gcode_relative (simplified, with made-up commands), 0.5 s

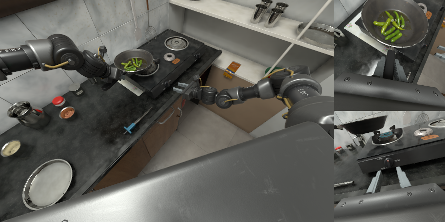R 618 -241 86, 78 52 -33, 56 -83 0, 40. L 670 62 205, 48 -34 -81, -58 -82 1, 24. Base. Head -17 58. Camera 117 -20 681, 51 -15 -85, -29 -96 0

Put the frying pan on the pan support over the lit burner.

T1 G91 G1 X0.3 Y0.0 Z0.4
T2 G91 G1 X46.8 Y-52.1 Z-1.6 A0.2 B-0.2 C-0.5 S0.0
